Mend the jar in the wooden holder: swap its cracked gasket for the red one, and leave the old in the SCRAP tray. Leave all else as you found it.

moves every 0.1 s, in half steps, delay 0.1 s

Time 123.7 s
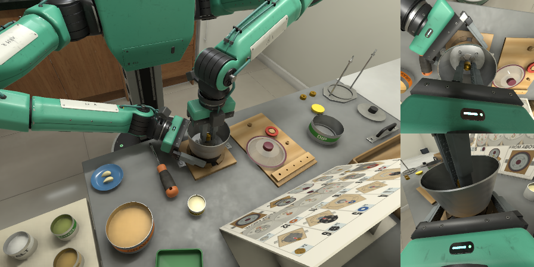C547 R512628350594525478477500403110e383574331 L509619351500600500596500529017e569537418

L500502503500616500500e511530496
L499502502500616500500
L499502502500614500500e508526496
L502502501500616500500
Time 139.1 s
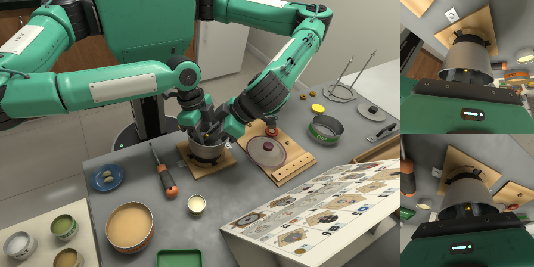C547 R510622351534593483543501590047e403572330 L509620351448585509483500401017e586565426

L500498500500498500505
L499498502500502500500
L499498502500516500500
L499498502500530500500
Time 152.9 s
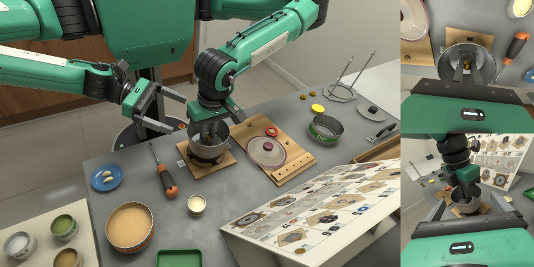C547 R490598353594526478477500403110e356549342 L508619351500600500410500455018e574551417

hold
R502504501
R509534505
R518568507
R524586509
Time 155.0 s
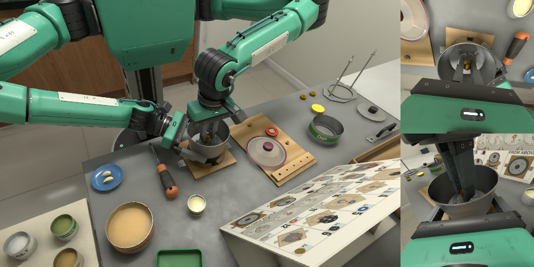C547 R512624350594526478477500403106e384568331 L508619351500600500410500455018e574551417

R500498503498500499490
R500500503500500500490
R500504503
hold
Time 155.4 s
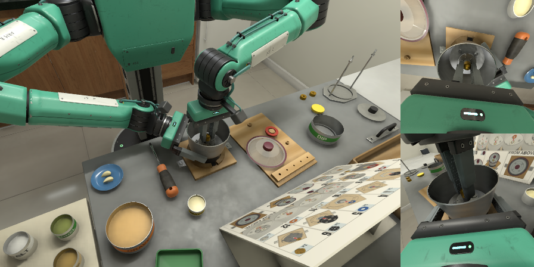C547 R512624350594526477477500403106e384569331 L508619351500600500410500455018e574551417

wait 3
L500492503
L500488503
hold
L502492501500492500500
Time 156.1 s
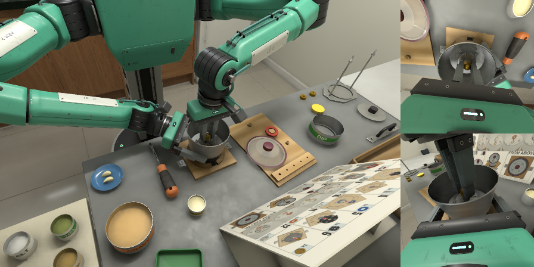C547 R512624350594525477477500403106e384569331 L508618351500600500410500455018e574550417

L502492501500460500500
L500492503500426500500e494482500
L500492503498408499500e491478498
L500492503500412497500e493482499
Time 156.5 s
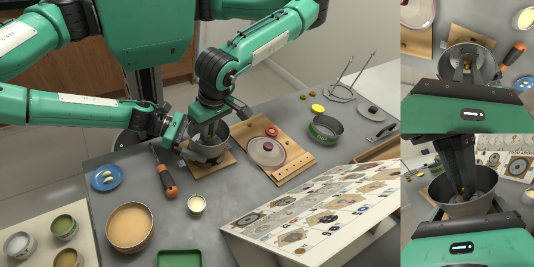C547 R512624350594525478477500403106e384569331 L508618351499600500426500432018e574549417

L500492503500444500500e494490498
L500492503500478500500
hold
hold
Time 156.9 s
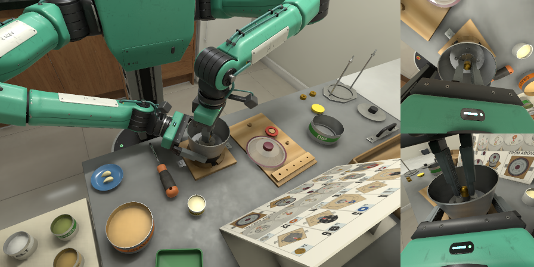C547 R512624350594525478477500403106e384569331 L508618351500600500460500408018e573546417

R500504506 L500494500
L500498500
R501504508 L500500497
L500502497
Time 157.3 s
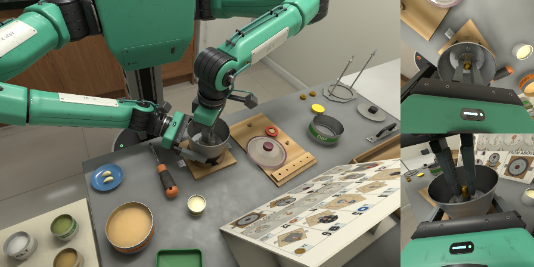C547 R512624350594525477477500403106e384569331 L508618351500600501460501408018e573546417

hold
L498502499499494502500
L498502499499462502500
L498502499497426500500e494492498
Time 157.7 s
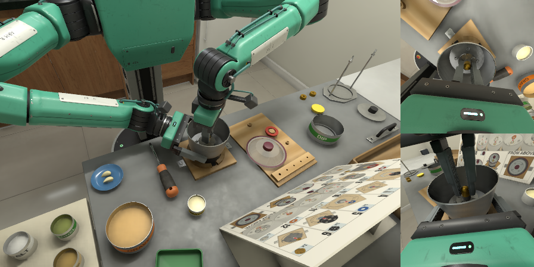C547 R512624350594525477476500403106e384569331 L508618351500600501465501406017e573547417

L500502497497408500500
R501504508 L500502497497410500500e493486499
L500500497499442502500
hold
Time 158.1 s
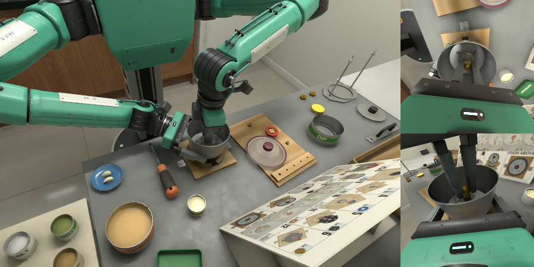C547 R512624350594525477476500403106e384569331 L508619351500600501525501403017e572544417

L500500500497496500500
hold
hold
R500504506 L500498503
R499504504 L500498506498492499500
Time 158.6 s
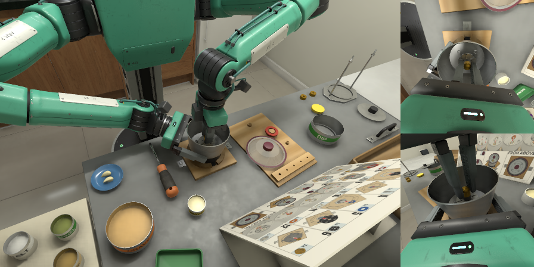C547 R512624350594525477476500403106e384569331 L508619351500600501529501404017e572543417

L500496506500456500500e496488502
L500498506500416500500
L502498504500396500500e490480499
L499498504502392501500
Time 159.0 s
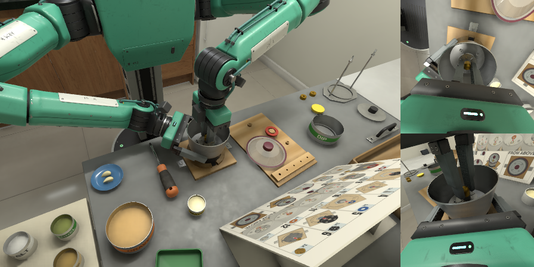C547 R512624350594525477476500403106e384569331 L508618351500600500557500418017e571541418

L499498504502392501500e487478500
L500498503500392500500
L500498503500392500500e484474500
R500504503 L499498502500392503500
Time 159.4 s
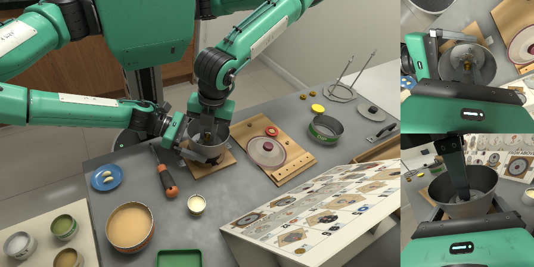C547 R512624350594525477477500403106e384569331 L509619351500600500599500483017e569535418

L499496502499390502500e482472500
L500496503500390500500
L500496503500392500500e476470501
L500498503500392500500
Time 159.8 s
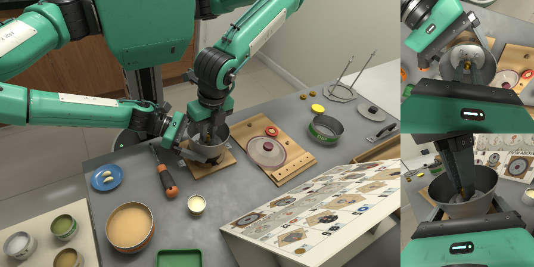C547 R512624350594525477477500403106e384569331 L508618352500600500581500559017e565529418

L499498502500392500500e472468500
L500498503500398500500
L500496503500434500500
hold
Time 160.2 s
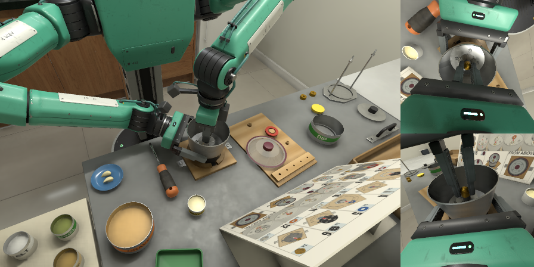C547 R512624350594525477477500403106e384569331 L508619351500600500517500599017e559522419

hold
L502498501500500500500
L502498501500508500504
L500498503500546500500e510514498
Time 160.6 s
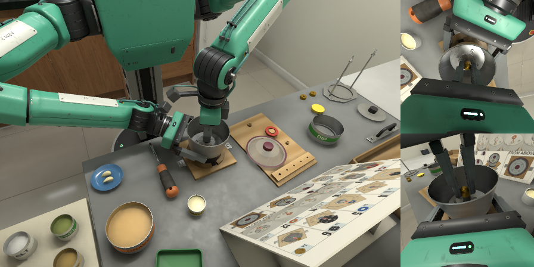C547 R512624350594525477477500403106e384569331 L508618351500600500506500600017e559522419

L500498503500586500500
L500498503500606500500e527536496
L502498501500612500500
L502498501500612500500e525538495
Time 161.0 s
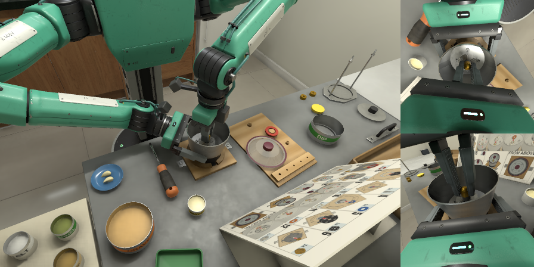C547 R512624350594525477477500403106e384569331 L508618352500600500546500589017e562526419

L500498503499612502500
L500500503499612502500e518532497
L500500503500612500500
L499498502500612500500e512532495
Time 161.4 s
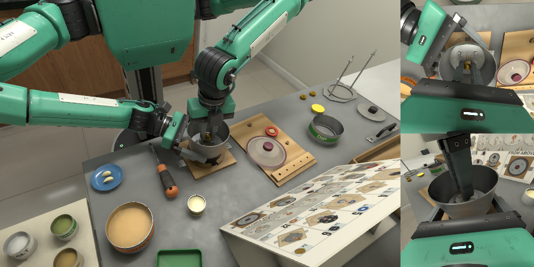C547 R512624350594525477477500403106e384569331 L509618352500600500599500517017e567533418

L499498502500612500500
L499498502500612500500e514530496
L500500503500610500500
L500500503500612500500e510526498
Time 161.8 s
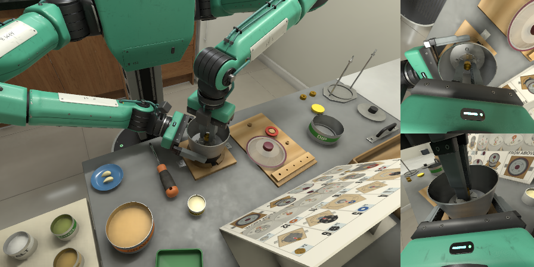C547 R512624350594525477477500403106e384569331 L509618351500600500580500439017e570539418

L500500503502612501500
L500498503502612501500e508526496
L500498503500612500500
L499498504500612500500e505520497
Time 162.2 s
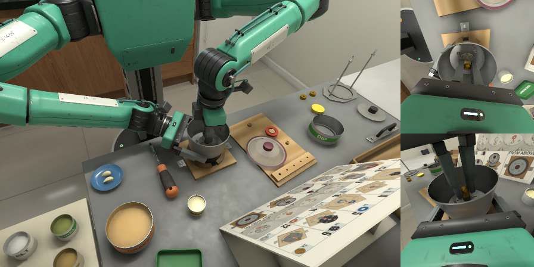C547 R512624350594525477477500403106e384569331 L509619351500600500520500402017e572545417

L500498503500612500500
L500498503502612501500e505524497
L500498503500612500500
L500500503500610500500e504518498
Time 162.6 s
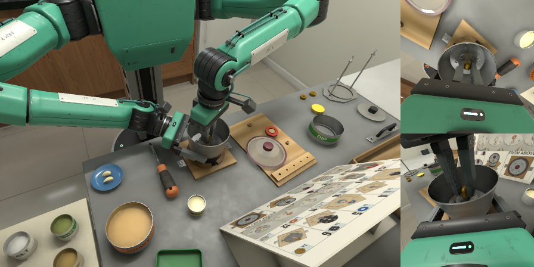C547 R512624350594525477477500403106e384569331 L509619351500600500434501425017e574549417

L500498503500604500500
L499498502502566501500
L499498502500526503500
hold
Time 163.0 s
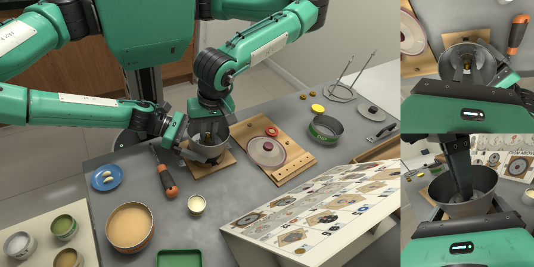C547 R512624350594525477477500403106e384569331 L509619352501600500402501480017e574552416

hold
L500498503500500500500
hold
L500498503500524500500e498500499
L500498503500570500500
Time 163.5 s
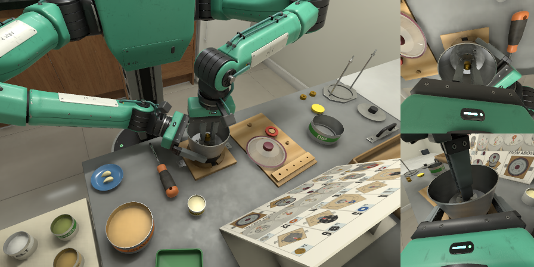C547 R512624350594525477477500403106e384569331 L509619351500600500401500485017e575552417

L500498503500578500500
L500498503500544500500
Le498500499
hold
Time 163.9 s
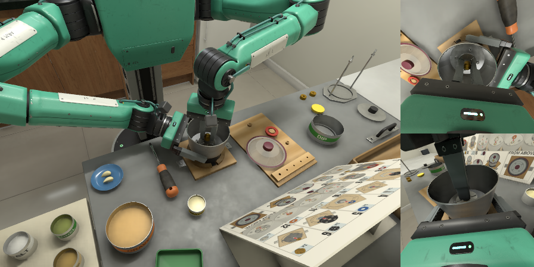C547 R512624350594525477477500403106e384569331 L509619352501600500403501526017e575554416

hold
R500506503 L499494502500500500490
R499508504 L500488500
R500510506 L498484499
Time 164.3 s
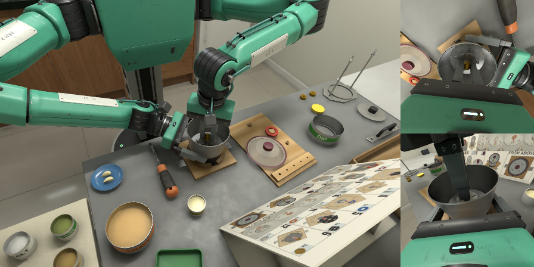C547 R512624350594525477477500403106e384569331 L509619352501600500403501526017e575553416

R500512506 L498480499
R500516506 L498476499
L498472499
R499516507 L498472499
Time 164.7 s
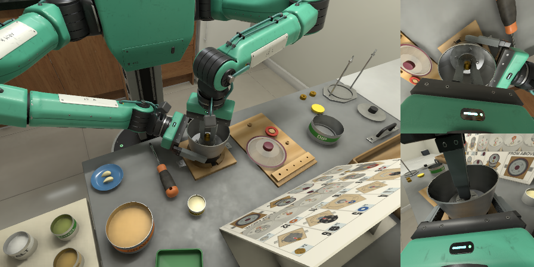C547 R512624350594524477477500403106e383570331 L508618351501600501403501526017e574553416

L498474499499494502500
L498478499499458502500e496482502
L498478499497418500500e494480500
L500480500497396500500e494480500
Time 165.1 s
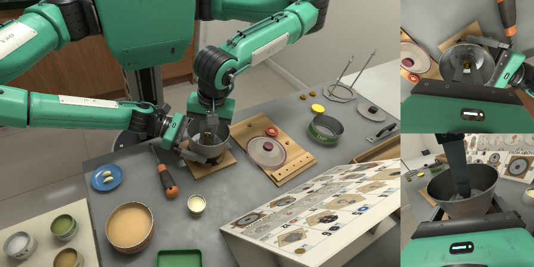C547 R512625350594524478477500403105e383571331 L508617351500600502402500522017e574552416

R502512507 L500480500497398500500e495476503
L500480500497432500500e496484502
Le497492500
hold
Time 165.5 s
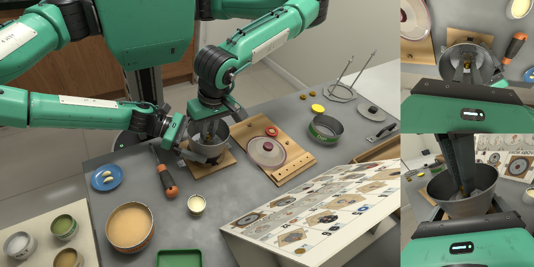C547 R512625350594524478477500403105e383571331 L508617351500600501412501452017e574549417

hold
L498480499499460502500
L498480499499428502500e494484500
L498480499497444500500
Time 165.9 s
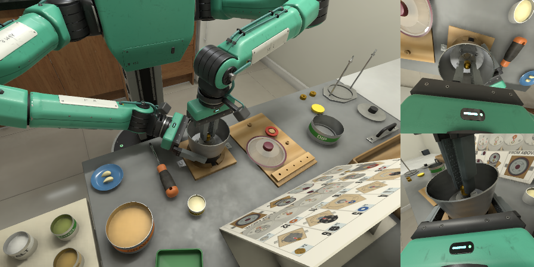C547 R512625350594524478477500403105e383571331 L508617351500600501418501442017e573549417

L498480499497478500500
hold
hold
R500510506 L499486502
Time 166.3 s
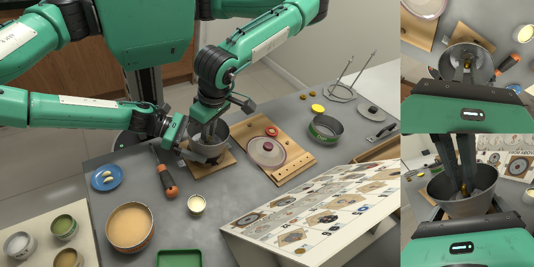C547 R512625350594524478477500403105e383571331 L508617351500600501435501424017e573547417

R500508506 L500492503
L499498504
R500504503 L499504504
L499508504
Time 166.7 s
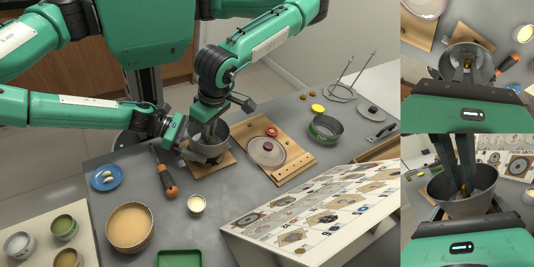C547 R512625350594525478477500403105e383570331 L508617351500600500435500424017e573547417

R500502503 L502512504
L502510504
R500500503 L502514504
hold
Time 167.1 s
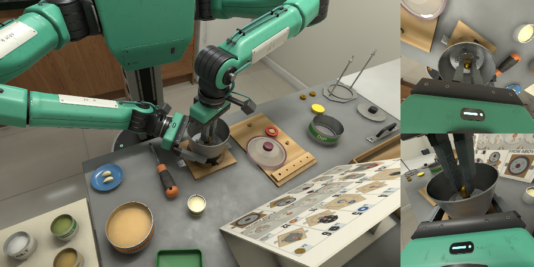C547 R512625350594525478477500403105e383570331 L508618351500600500435500424017e574548417

R500500503499500502500
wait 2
L499510504
L499506504
L499504504
L499500504502492501500
L499500504502456501500e496492499
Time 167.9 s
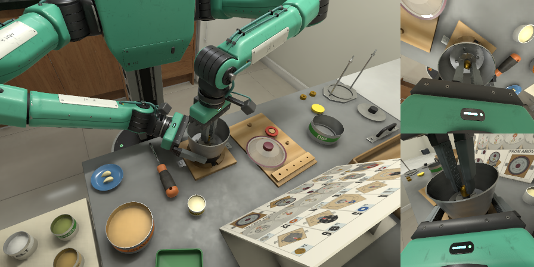C547 R512625350594525478477500403105e383570331 L508618351500600500435500424017e574548417

L502500504500418500500
L500500503500398500500e493482499
L500500503502394501500
L500500503503394500500e490484497
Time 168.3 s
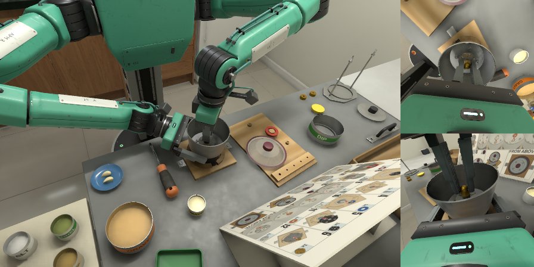C547 R512625350594525478477500403105e383570331 L508618351500600499480499402017e573545418

L499500504503392500500
L499500504500392500500e487476500
L499500504500394500500
L499500504502392501500e487478500
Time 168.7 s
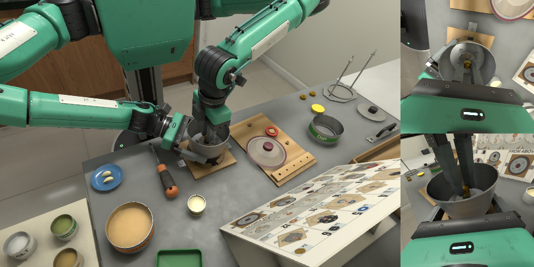C547 R512625350594525478477500403105e383570331 L508618351500600499555500416017e571540418

L500500503502392501500
L500500503502392501500e486478498
L500500503502394501500
L500500503500392500500e483476499
